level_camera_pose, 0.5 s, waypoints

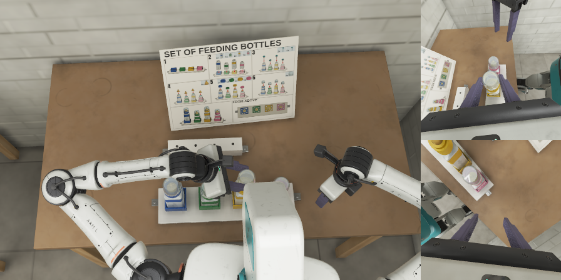R 318 1268 356, 0 100 0, 75 0 66, 74. L 79 1227 389, 61 78 12, 20 0 -98, 47. Base. Camera 1446, -1 93 38, 100 1 0
R579817339500600500575500566074 L520807347561578512520500402047 B500500500

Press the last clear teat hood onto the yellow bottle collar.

L519815347561578512520500402038
